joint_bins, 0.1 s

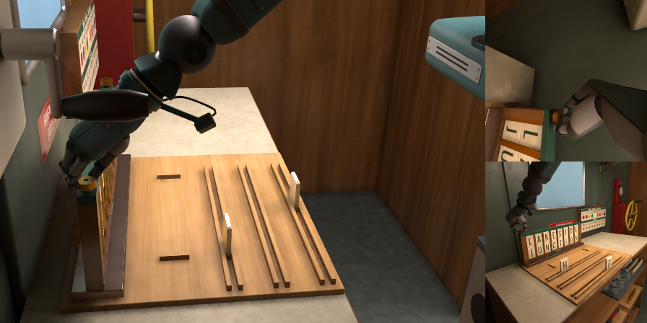R joints -101 68 61 4 -45, -70 766 213, 36 37 -86, -70 71 1, 13, tips 14 25 125, 16 60 126, 7 45 64. Torso joints 866. Base. Camera -823 661 597, 89 -14 -43, -14 -99 3

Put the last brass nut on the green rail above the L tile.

129 132 116 144 158 0 128 128 128 128 128 128 128 128 128 128 128 128 128
